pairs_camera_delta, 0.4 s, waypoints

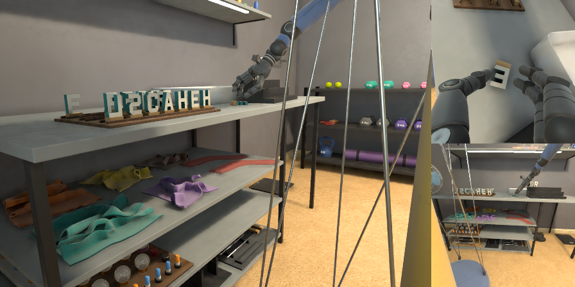R 124 -234 1304, -63 78 -6, -53 -37 76, 48, tips 0 -34 177, 15 40 178, -15 33 178. Base. Camera 906, -2 -98 -21

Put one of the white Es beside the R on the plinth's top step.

position x=-10 y=+31 z=+4 rotation rx=-0.1 ry=+0.0 rz=-0.4 grip=+1 thumb thumb_x=+0 thumb_y=+0 thumb_z=+0 index index_x=+0 index_y=+0 index_z=+0 middle middle_x=+0 middle_y=+0 middle_z=+0 | base forward=+0 left=+0 turn_left=+0.0
